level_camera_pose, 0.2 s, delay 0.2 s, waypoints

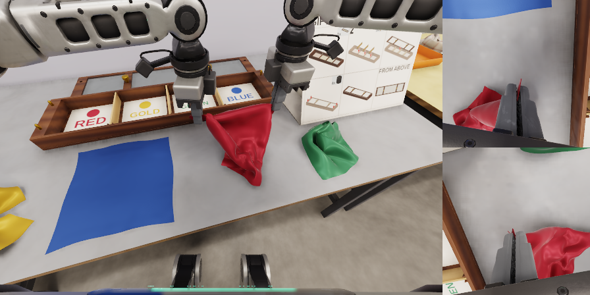R 141 285 363, 0 100 0, 26 0 -97, 2. L -56 290 319, 0 100 0, 9 0 100, 3. Base. Head 0 52. Camera 413, 0 79 61, 100 0 0
R535571341500600500526500403002 L486573330500600500509500600003 B500500500 E500500

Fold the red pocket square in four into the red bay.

R534554342500600500526500403001 L483555329500600500509500600001 E501500
